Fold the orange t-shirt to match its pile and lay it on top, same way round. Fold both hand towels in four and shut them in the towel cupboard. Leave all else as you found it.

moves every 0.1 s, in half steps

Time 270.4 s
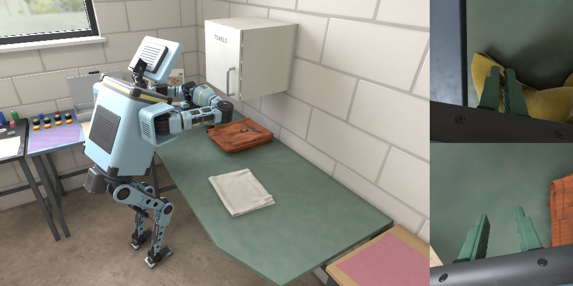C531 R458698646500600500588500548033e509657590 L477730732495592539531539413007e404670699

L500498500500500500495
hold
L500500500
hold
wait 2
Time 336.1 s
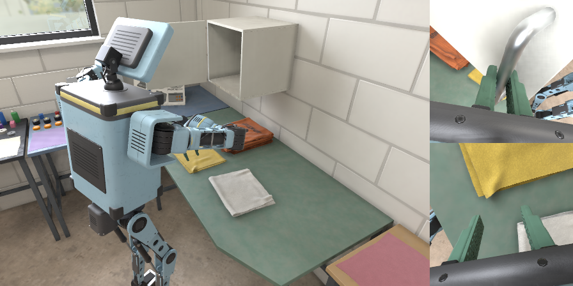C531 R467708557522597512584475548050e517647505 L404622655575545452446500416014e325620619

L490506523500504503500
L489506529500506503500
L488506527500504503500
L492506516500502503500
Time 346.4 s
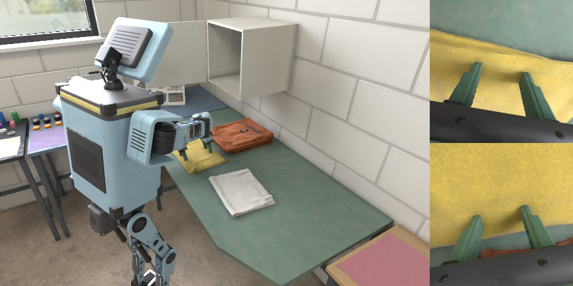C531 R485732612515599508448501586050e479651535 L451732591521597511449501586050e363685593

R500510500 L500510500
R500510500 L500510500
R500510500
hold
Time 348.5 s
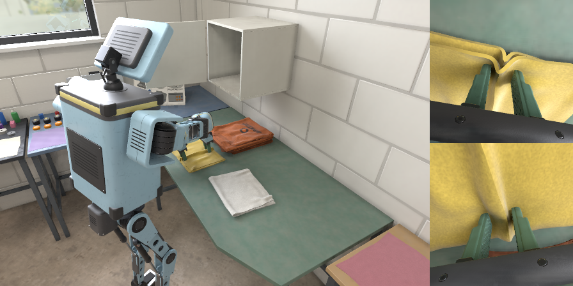C531 R485732612515599509448500585028e478652535 L451733590521597511449501586028e363685593

R500510497499500498494 L500506500499500498494
hold
R500508497500500500500
hold
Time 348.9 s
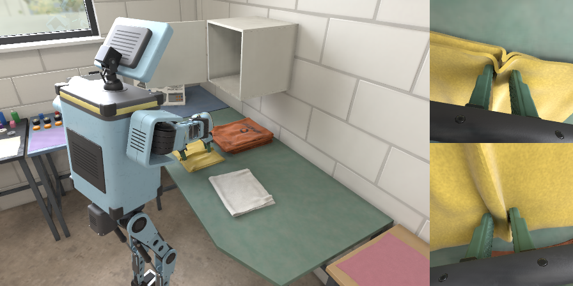C531 R485732612515598509448500585022e478652535 L451733590522597511449502586023e362685593

R502510499500500500494 L498506501500500503494
hold
hold
hold
R502510499498500501493 L500506500500500500493
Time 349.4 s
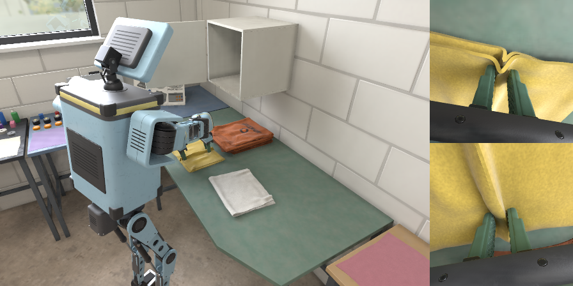C531 R485732612515598509448500585018e478652535 L451733590521597511449501586018e363685593

hold
hold
hold
R500510497500500500493 L498508501498500501494
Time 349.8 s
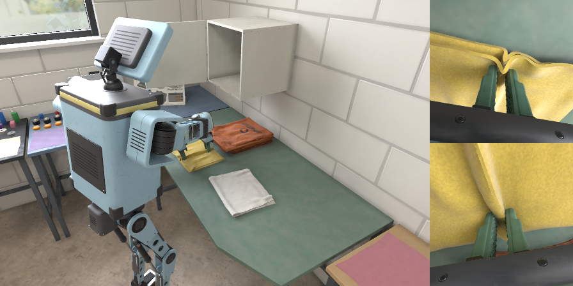C531 R485732612515599509448500585014e478652535 L451733590521597512449501586013e363685593

hold
hold
hold
R502510499499502498495 L498506501500500500495
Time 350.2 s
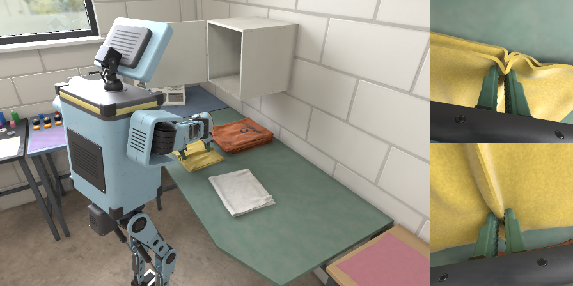C531 R485732612515598509448500585009e478652535 L451733590521597511449501586009e363685593

hold
hold
hold
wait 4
R502496499 L498494501
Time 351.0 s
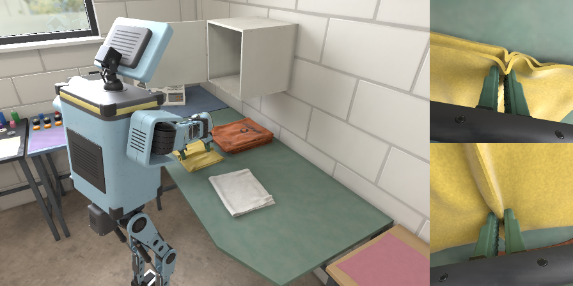C531 R485732612516598509448501586009e478652535 L451732590522597511449501586009e362685593

R502482499 L498480501
R502472499 L501470502
R502468499 L500468500
R500468500 L499468498
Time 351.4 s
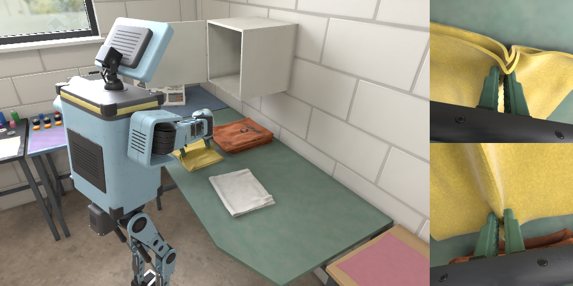C531 R485726612516598509448501586009e483648534 L451726591521597511449501586009e363684594

R499468498 L498468501e507486512
R500462500 L500460500
R502454499 L500452500
R502450499 L499450498
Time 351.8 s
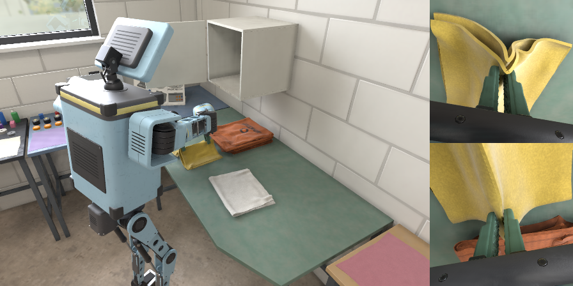C531 R485716612516598509448501586009e488643533 L451716591522597511449501586009e364681597

R500450500 L500450500
R500450500 L500450500
R500450500 L500448500
R503450498502504499500 L500452503501504502500
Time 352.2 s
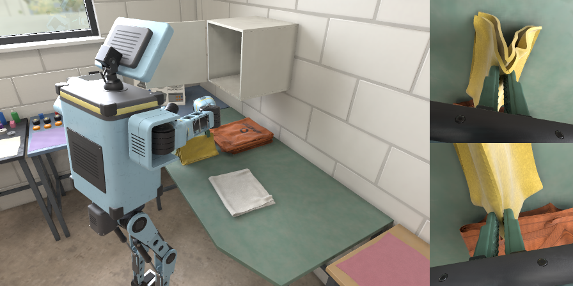C531 R485705612516598509449501586009e492636533 L451705591522597511449501586009e367678599

R506452495503508498500 L499452506504508499500
R506454495503508498500 L501452507505508496500e503468526
R506454495503510498500 L501454507505508496500e500456536
R506452498505510496500 L499454508503510498500e498450537
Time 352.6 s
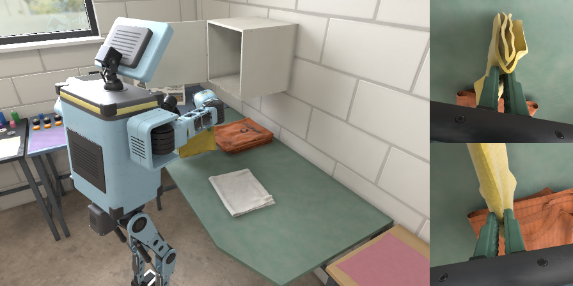C531 R487694611519598510455499589009e496630531 L451694592525596513455499589009e368671605

R506456495505510496500 L498456507503510498500e499454531
R503472498 L500472503e499472518
R502494499
hold
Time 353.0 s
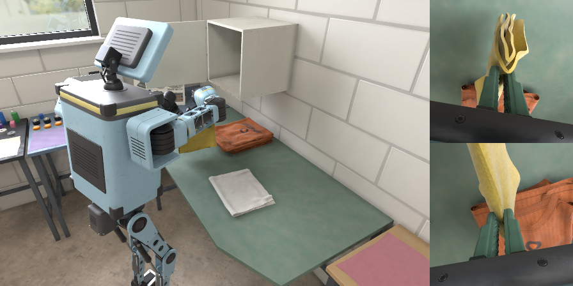C531 R487689610520597511458498591009e498626530 L451689593526596514458499591009e368665609

hold
hold
hold
hold
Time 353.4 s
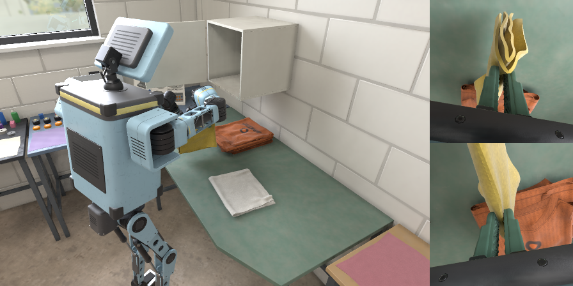C531 R488689610520597511457498590009e498626530 L451689593526596514458499591009e368665609

hold
R500502500
hold
R500502500
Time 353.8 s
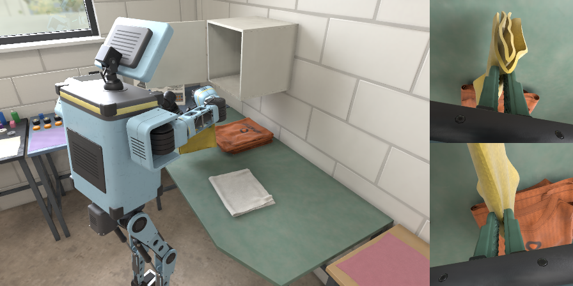C531 R488689610520597511457498591009e498627530 L451689593526596514458499591009e368665609

hold
hold
hold
hold
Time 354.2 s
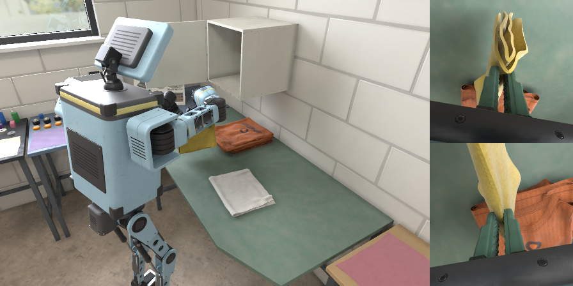C531 R488689610520597511457498590009e498627530 L451689593526596514458499591009e368665609

hold
hold
hold
hold
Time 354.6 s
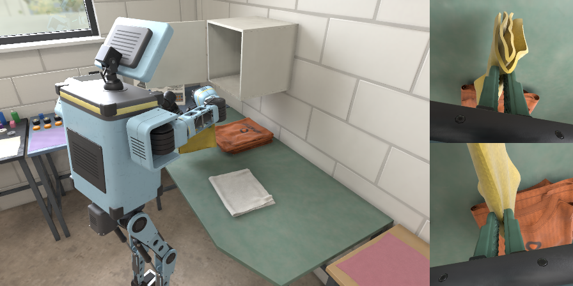C531 R488689610520597511457498590009e498627530 L451689593526596514458499591009e368665609

hold
hold
hold
hold
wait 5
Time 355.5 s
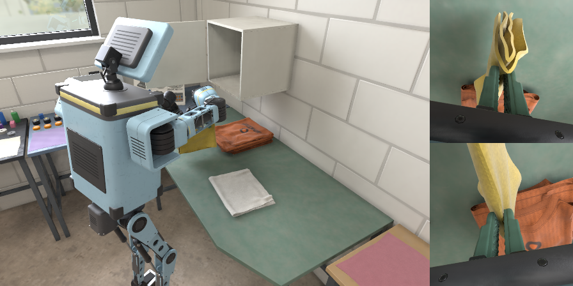C531 R488689610520597511457498590009e498627530 L451689593526596514458499591009e368665609

R503498495506510508500 L499496508506510511500e510474513
R505496491510518515500 L498494517512518521500e521450524
R510494490512520519500 L499494521513520523500e526442523
R507496489513522520500 L499496521513520523500e525444519
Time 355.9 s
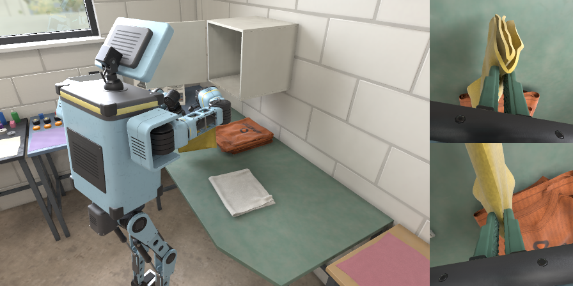C531 R489689609513598515468489594009e503627526 L450689596516597518468488594008e372657613

R505492491513522520500 L497492522513520523500e527442515
R505494491512520519500 L496492521514520525500e529444511
R505494491512520519500 L498494520514520525500e529446508
R507494489512520519500 L500492520513520523500e526446507
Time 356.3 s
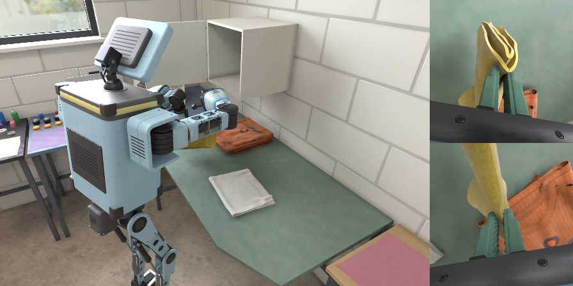C531 R490687606500597525488475596009e510629519 L450687601500596528488472595008e378644615

R504494492516520510500 L500492523515520513500e513450507
R499492493520520502500 L499492521518520504500e500456510
R497490492522520498500 L499490521520520500500e493468508
R498492491522520498500 L499492521519520498500e491482507
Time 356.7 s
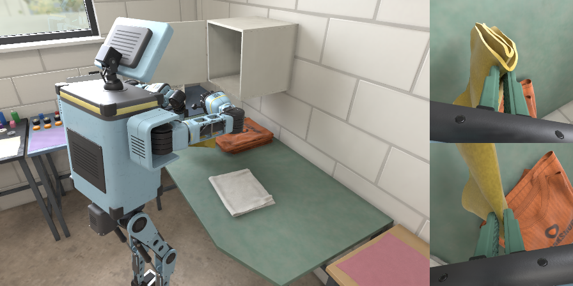C531 R490686604503592539503461592009e516630512 L450685606503591541504459591008e379635617

R498490491522520498500 L500490520519520498500
R498492491522520498500 L500492520520520500500
R499488493523520500500 L502490522520522500500
R499490493522520498500 L500490520519522498500
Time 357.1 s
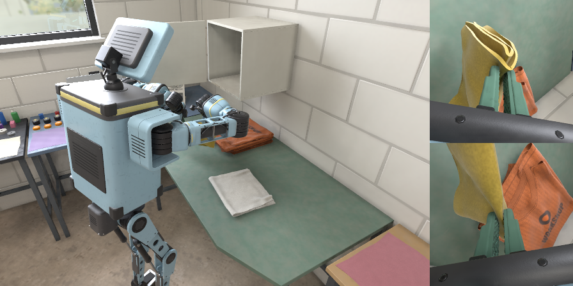C531 R490683603511584552516446583008e520632506 L450683611511584553517446583008e377632618

R497486492522522496500 L502486522520520497500
R493480495519520492500 L503480523521520494500
R493476498519520492500 L503478523519520492500
R493476498519522492500 L503478523519520492500
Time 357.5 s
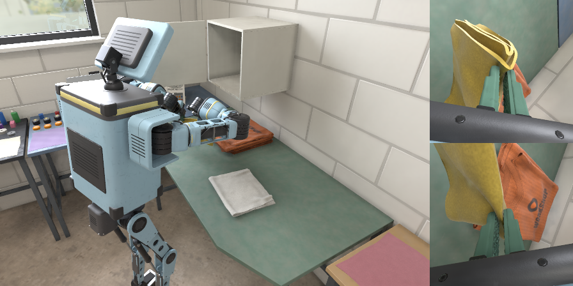C531 R489679602524575562525434570008e521633505 L451679615524575562526434570008e372629620

R492478496519522492500 L503478523519520492500
R492478496519520492500 L504476522519520492500
R493478495519520492500 L504476522521520491500e467500506
R493472495519520492500 L503474520521520491500e467498506
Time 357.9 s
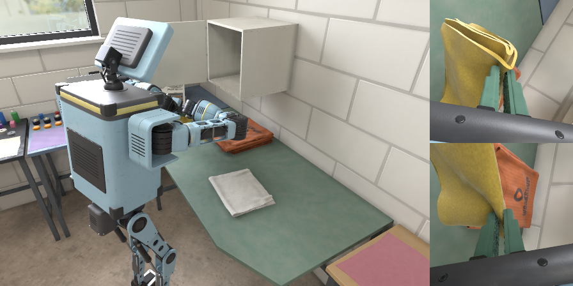C531 R487674601538563567531423555008e519635507 L452674620538563567531422555008e366628621

R493452501518516491500 L500454520518516491500
R492432506516512488500 L499432521515512490500
R493420508516512488500 L500420520514510489500
R491422507514512489500 L500422520515510490500
